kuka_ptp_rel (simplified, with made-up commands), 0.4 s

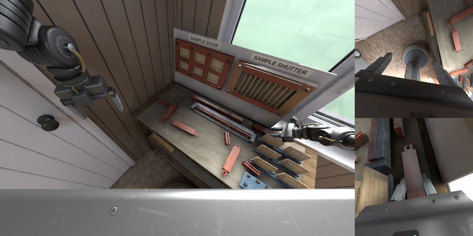R joints 61 66 -117 54 2 49 -121, 492 -587 35, 41 56 -72, 80 -60 0, 40. L joints 137 40 -116 136 -69 29 20, 381 260 389, 0 0 -100, 29 -96 0, 110. Torso joints 762. Base. Head 0 54. Camera 123 -1 708, 58 0 -81, 0 -100 0

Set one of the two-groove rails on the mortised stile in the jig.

R: PTP_REL {A1 18.86, A2 8.83, A3 -7.42, A4 22.01, A5 -11.75, A6 -14.02, A7 -10.35}
R: GRIP(29.6)
L: PTP_REL {A1 -0.04, A2 -0.08, A3 0.00, A4 -0.09, A5 0.00, A6 0.01, A7 -0.03}
